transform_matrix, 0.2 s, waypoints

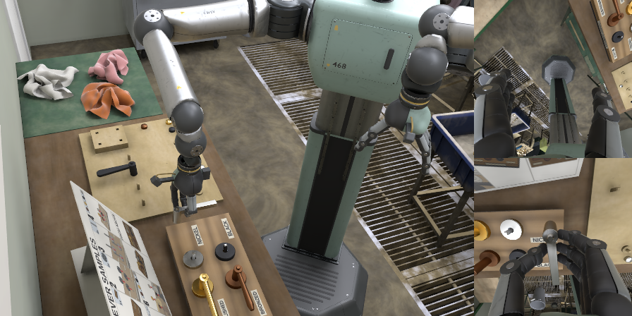R 474 -356 135, 4 -4 -100, -77 -64 -1, 9, tips 0 -16 144, 23 15 146, 0 11 146, -23 12 146. L 394 116 428, 0 0 -100, 0 -100 0, 126, tips 0 76 145, 23 -74 147, 0 -74 147, -23 -74 147. Base. Camera 1307 -10 1160, -71 -18 -68, -31 95 6
right matrix: 0.635 -0.771 0.041 0.474 -0.770 -0.637 -0.040 -0.356 0.057 -0.006 -0.998 0.135; gripper: 0.009; thumb: 0.000 -0.016 0.144; index: 0.023 0.015 0.146; middle: 0.000 0.011 0.146; ring: -0.023 0.012 0.146
left matrix: 1.000 0.000 -0.002 0.394 0.000 -1.000 0.002 0.116 -0.002 -0.002 -1.000 0.428; gripper: 0.126; thumb: 0.000 0.076 0.145; index: 0.023 -0.074 0.147; middle: 0.000 -0.074 0.147; ring: -0.023 -0.074 0.147
base: 0.000 0.000 0.000

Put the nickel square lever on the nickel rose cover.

right matrix: 0.873 -0.486 0.041 0.490 -0.485 -0.874 -0.037 -0.346 0.054 0.012 -0.998 0.139; gripper: 0.000; thumb: 0.000 0.005 0.135; index: 0.023 0.002 0.141; middle: 0.000 0.000 0.141; ring: -0.023 -0.001 0.141
left matrix: 1.000 0.000 -0.003 0.394 0.000 -1.000 0.000 0.116 -0.003 0.000 -1.000 0.428
